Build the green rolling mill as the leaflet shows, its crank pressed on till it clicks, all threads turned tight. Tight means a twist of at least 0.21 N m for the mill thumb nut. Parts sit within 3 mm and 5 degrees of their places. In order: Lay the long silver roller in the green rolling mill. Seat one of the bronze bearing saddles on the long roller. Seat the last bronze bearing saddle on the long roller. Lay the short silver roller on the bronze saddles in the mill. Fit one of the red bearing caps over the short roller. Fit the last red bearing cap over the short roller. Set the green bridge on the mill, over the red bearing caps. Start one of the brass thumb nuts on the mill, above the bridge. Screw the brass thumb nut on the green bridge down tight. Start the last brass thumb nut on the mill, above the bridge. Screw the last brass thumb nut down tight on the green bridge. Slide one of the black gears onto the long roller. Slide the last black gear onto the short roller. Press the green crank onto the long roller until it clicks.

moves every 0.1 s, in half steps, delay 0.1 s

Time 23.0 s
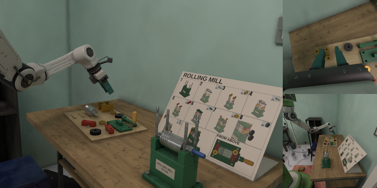C513 R465568547548582530553500415035e393534460

R494542511
R498522502
hold
hold
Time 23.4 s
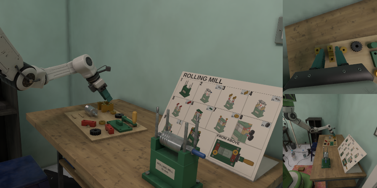C513 R463578550548582530554499416035e394534460

hold
hold
R500508498
R500518498500498500500
R500528498
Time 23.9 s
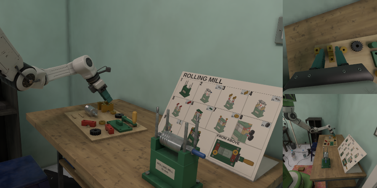C513 R463579550548582531554500416035e394534460

R500530500500500500465
R500528500
R500520500
R500512498
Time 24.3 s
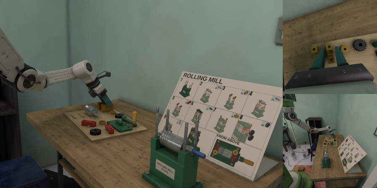C513 R463585550548582531554500416033e395535459

hold
R500500500
hold
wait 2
R500484500
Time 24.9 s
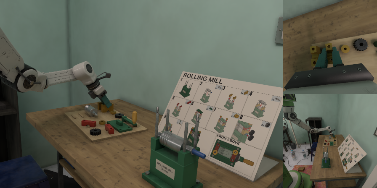C513 R463586550548582531554500416020e395535459

R500466498
R503438495
R505422485502502502500
R513410467509512504500e481502496
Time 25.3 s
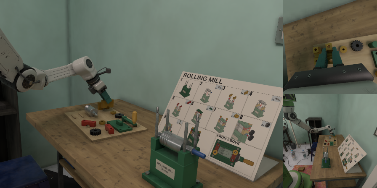C513 R464575549548582531554500416020e393535459

R519410447516524509500
R525422435521538514500
R527436433526546517500
R525448433528550519500
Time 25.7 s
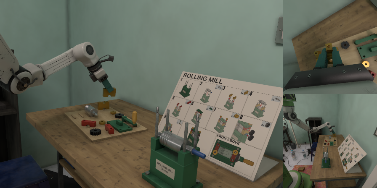C513 R468559537548582532532518407020e390537457

R523456436531552520500
R524462440531552520500e484500499
R523466442529550520500e484496503
R521470444528550519500e486496503
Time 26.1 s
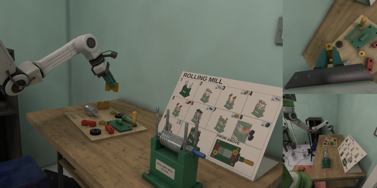C513 R473552525547582533498538408020e388537456

R519472445528550519500e489496504
R519474447529550520500e489492506
R520476449529550520500e490488510
R518478451529550520500e490488510
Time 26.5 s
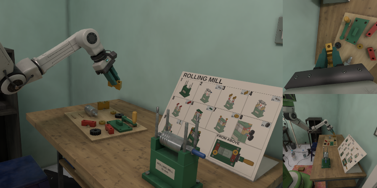C513 R477547514547582532460553425020e385536457

R518480451528550519500e490486512
R518480451528550519500e491484514
R516482452529550520500e491480516
R517482454531548520500e494478520
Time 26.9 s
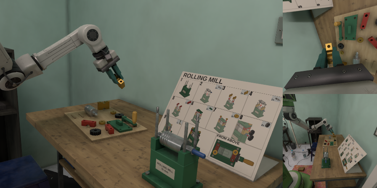C513 R481543504547582532430557457020e383533460

R517482455529548520500e496476521
R517482455529550520500e497472523
R517482455529550520500e499468525
R517486454528550519500e499468523
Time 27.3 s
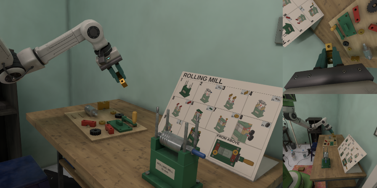C513 R484540494546582533413550498020e383528464

R517486454528548519500
R515484456529548520500
R515486456529550520500
R517486455529550520500
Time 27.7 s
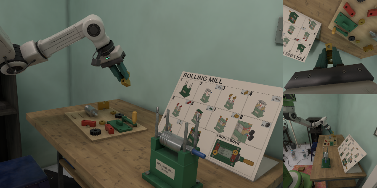C513 R488537485546582534414533539020e383521469

R517488455529550520500e514454528
R515488456529548520500e518454527
R516488458529548520500e522452526
R515486456529550520500e525452523
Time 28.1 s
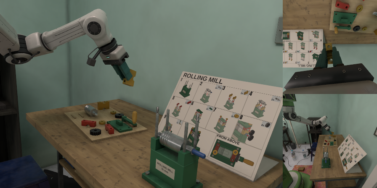C513 R491535476546582534431509572020e387512475

R517486455527550521500e527450523
R515488456526548519500e530454518
R515490456528548519500e534450517
R515490456529550520500
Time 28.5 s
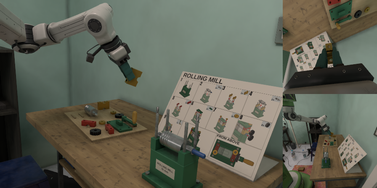C513 R495533466546582534462484591020e393502479

R517488455529550520500
R517488455529548520500
R517490454529548520500
R517490454527548521500
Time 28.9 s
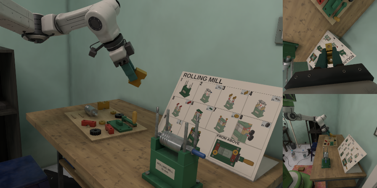C513 R499531456545582535505458591020e404489482

R517490454527550521500e551448499
R517490454529550520500e553446497
R517490454529548520500e553446497
R517490454527548521500e557452488
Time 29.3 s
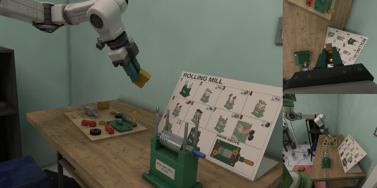C513 R502530446545582535543445572020e415478482

R518490451527550521500e555452488
R518492449527550521500e557452482
R518492449527548521500
R518490449527548521500
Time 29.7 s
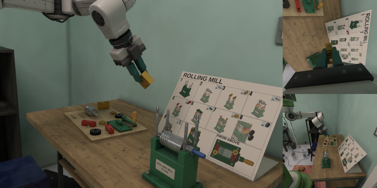C513 R506529436545582535572444540020e428468478

R520490449529550520500
R519492447529550520500
R519494443527548521500
R520492441527548521500e562460456
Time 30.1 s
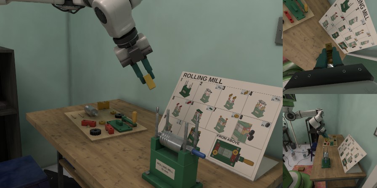C513 R510527426545582536587451504020e437462473

R522492440527548523500
R524492438527550523500
R525496433527550521500
R526496429527550521500
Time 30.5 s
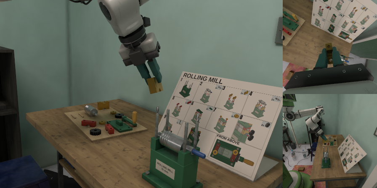C513 R515526413544582536588469464020e450455463

R529496422527548521500e565478429
R531498414527548521500e567480419
R532500411525546521500e562488417
R521500443515530513500
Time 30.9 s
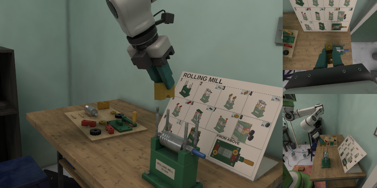C513 R522527394544582537569496428020e467451445

R508498478
hold
R498498500500500500500
hold
R501498496
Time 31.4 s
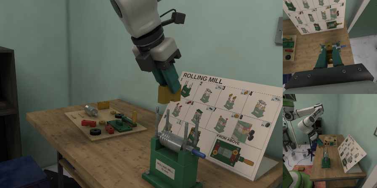C513 R523527391544582537566498425020e469451442

R513504467502502500500
R524512438502502502500
R522516438502502502500
R514514458
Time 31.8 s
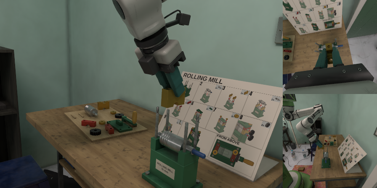C513 R526529383543582537565500424020e475454434

R506508480e509502484
hold
hold
hold
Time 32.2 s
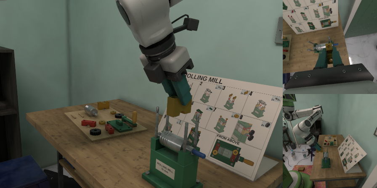C513 R527531379544582537564500424020e476455431

hold
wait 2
R507498505
R515498511
R523498520
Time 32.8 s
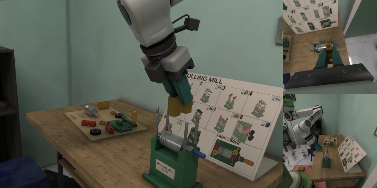C513 R528531380544582537565500424020e476455431

R530500524
R532504528
R532506526
R525504521
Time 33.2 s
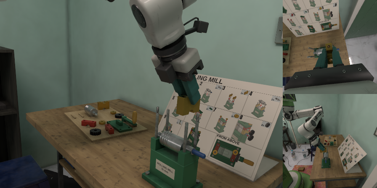C513 R535532386544582537565500424020e475456434

R517504515e497498505
R510506508
R505506503
R500512498
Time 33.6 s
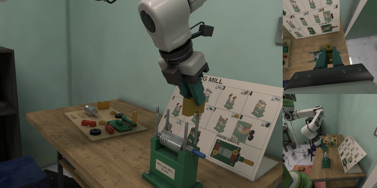C513 R538533388544582537565500424020e475457435

R498518498
R498522498
R500524498
R500532498
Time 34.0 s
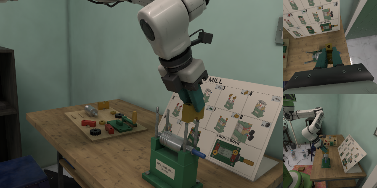C513 R538538388544582537565500424020e476460434

R500540500
R500552500e507528492
R500556498e506528491
R500552498
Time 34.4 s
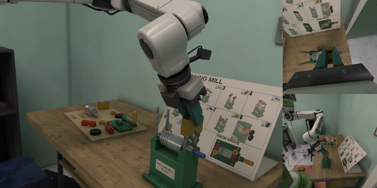C513 R538549388544582537565500424020e477466433

R502542498
R502530498
R502520498
R500510498
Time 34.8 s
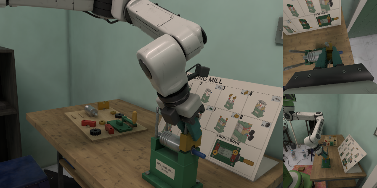C513 R538556388544582537565500424020e477471432

hold
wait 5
R500500500500500500510
R500500498500500500507
R502500498
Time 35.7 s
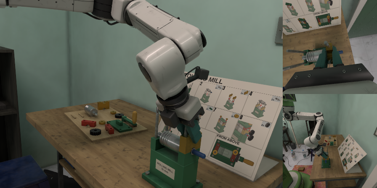C513 R538557388544582537564500424020e477472432

hold
hold
hold
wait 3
R500484500
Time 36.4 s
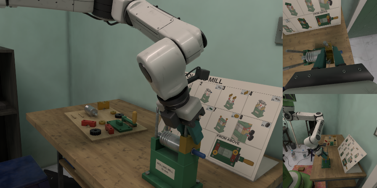C513 R538557388544582537565500424027e478472431

R500466500
R500450500
R500442500
R498438502e492456510
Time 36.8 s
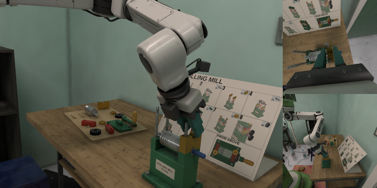C513 R538551388544582537565500424027e477469433

R495442507
R486452532
R473464557498498498500
R462474580490484492500e449476576
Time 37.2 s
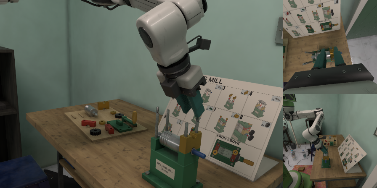C513 R537539391544582537564500424027e474460436

R456482593483468485500e438486585
R458490593475456481500e433496581
R460496584473452479500e432508576
R465496575473450479500
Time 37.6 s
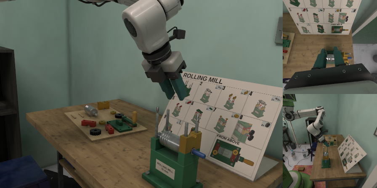C513 R528535409545582536577485439027e462457453

R467498568473450479500
R470500563473450477500
R472500561473450477500
R472502559473452479500
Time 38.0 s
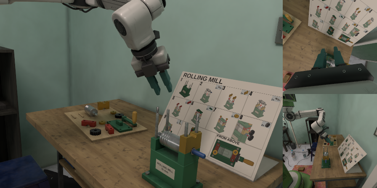C513 R521535423545582536589462475027e448462466

R473502557473452479500e437526540
R475502554473450479500
R476502552473450479500
R476502552473452479500
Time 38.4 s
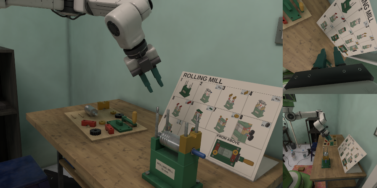C513 R515535436545582535584448516027e435468475

R476502550473452477500
R477504548473450477500
R477504548473450479508e446540514
R477504548473452479500e441538512
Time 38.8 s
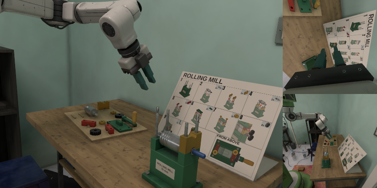C513 R510536448545582535558443558027e419480481

R479504547473452479500e443538510
R479506545473452479500
R479504545473450479500
R478504543471450480500
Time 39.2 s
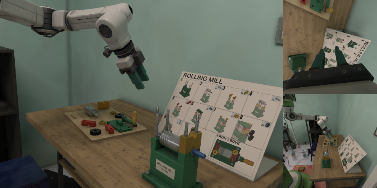C513 R505537457546582535524451584035e407489482

R479504545471452480500
R479504545473452479500
R480504543473450479500
R480506541473450479500e461544488
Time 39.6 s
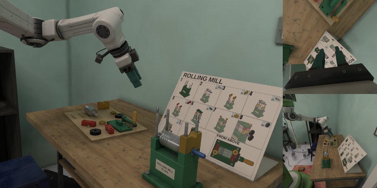C513 R501538466546582534490467594035e400497481

R480506543473452479500e460542486
R480506543473452479500e464544483
R480506543471450480500e468544482
R480506543471450480500
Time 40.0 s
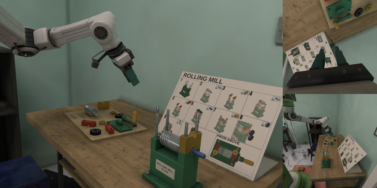C513 R497539476546582534449493586035e390509477

R478506543473452479500
R478506541473452479500
R480506543471450480500
R480506543471450480500
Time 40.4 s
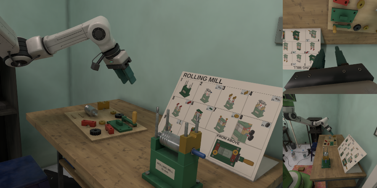C513 R493540484546582533426516565035e386516473

R480508543473452479500e485532479
R478508543473452479500
R480508543471452480500
R480508543471450480500
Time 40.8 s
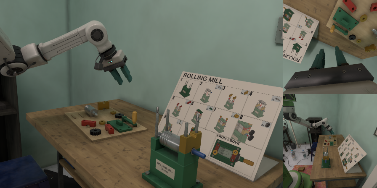C513 R488542493547582533412538529035e383523468

R479508545472450481500
R479508545472452481500
R479510545471452480500e499520484
R479510545473450479500e499518484
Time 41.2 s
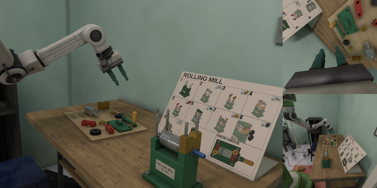C513 R483544504547582532418554483035e383531462

R477510546474450481500
R479512545472452481500
R477512548471452480500
R478512550471450480500
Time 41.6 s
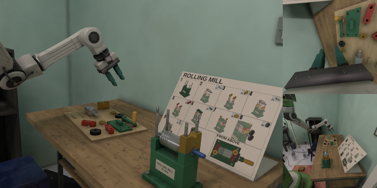C513 R479547514547582532439557444035e384534459

R478514550472450481500
R476516550472452481500
R474516552474452481500e504500499
R475516554473450479500e503498504
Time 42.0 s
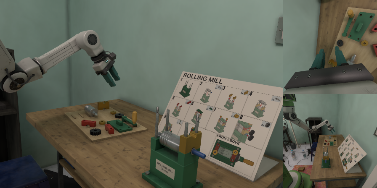C513 R474550524548582531473548417035e386535459

R475518556471450480500
R471522557472452481500
R473520557474454483500
R483514536483470489500
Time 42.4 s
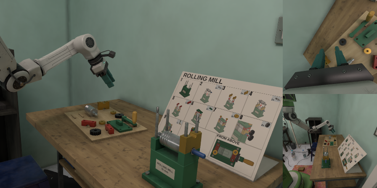C513 R468554536548582531511530405035e388534460

hold
hold
hold
R486514530488480492500
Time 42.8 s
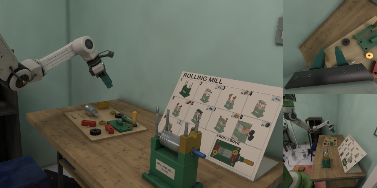C513 R467556540548582531520525405035e388534460

R472530559476460485500
R465546575472452481500
R465554577474456483500
R469564568483472489500
